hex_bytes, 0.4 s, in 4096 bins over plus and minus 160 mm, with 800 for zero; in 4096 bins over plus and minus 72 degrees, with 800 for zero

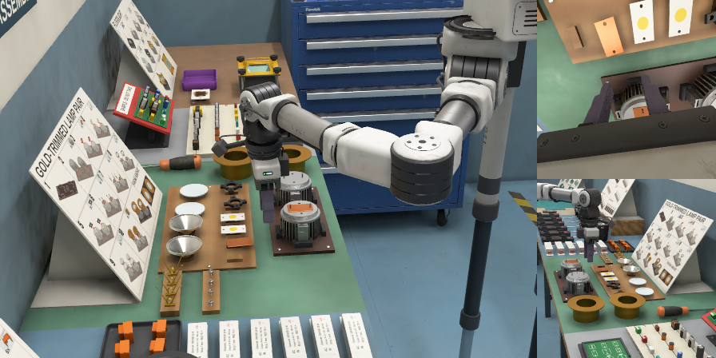R -19 666 1247, 2 100 1, -11 -1 99, 42. Base. Camera 741, -1 43 90, 100 2 0

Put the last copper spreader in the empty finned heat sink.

A637819167F87FD7D39E8800800800
